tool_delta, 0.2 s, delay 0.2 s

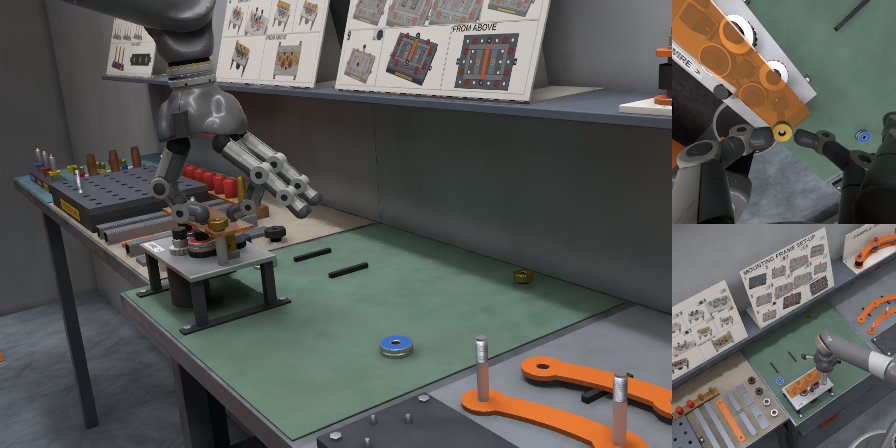R -177 247 945, 6 100 -2, 97 -6 -22, 24, tips 0 -25 158, 30 124 157, 0 22 160, -30 124 157. Base. Camera 388, -2 27 96, 100 9 0

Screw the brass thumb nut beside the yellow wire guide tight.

R501500499500505421499t500500500i500500500m500500500r500500500 B500500500
